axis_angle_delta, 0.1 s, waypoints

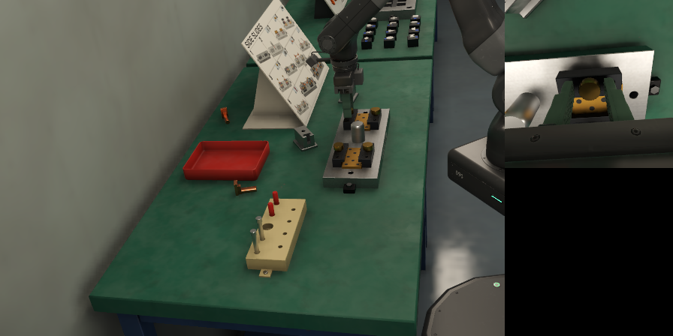R 291 -381 72, 0 0 -100, -61 -80 0, 35. Base. Camera 1015 976 830, -26 -82 -51, -91 38 -15

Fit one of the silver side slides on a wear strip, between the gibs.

position: 0.1 0.0 1.4; rotation: -0.12 -0.32 -0.94 0.2; gripper: 7.5
base: 0.0 0.0 0.0
